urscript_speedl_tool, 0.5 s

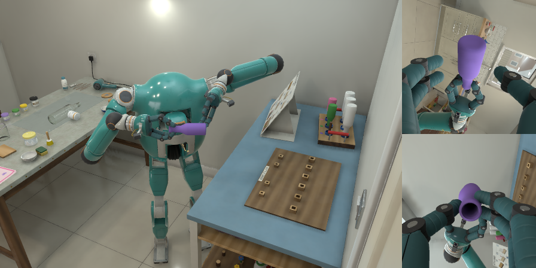R -115 649 1125, 98 2 -22, 0 100 9, 15, tips 0 -16 145, 12 15 146, -12 17 146. L 4 633 1178, -40 38 -84, 6 -90 -43, 65, tips 0 42 145, 12 -41 147, -12 -41 146. Base. Camera 1037, -1 51 86, 100 1 0

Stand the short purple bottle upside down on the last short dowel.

speedl(in_tool([0.000, 0.000, 0.000, 0.00, 0.00, 0.00]), a=5) # right
rq_move(254) # right
set_thumb([0.000, -0.001, 0.002]) # right
set_index([0.000, 0.000, 0.000]) # right
set_middle([0.000, -0.002, -0.002]) # right
speedl(in_tool([-0.001, 0.000, 0.000, 0.00, 0.00, 0.00]), a=5) # left
rq_move(122) # left
set_thumb([0.000, 0.000, 0.000]) # left
set_index([0.000, 0.000, 0.000]) # left
set_middle([0.000, 0.000, 0.000]) # left
set_base([0.045, -0.109, -0.284])
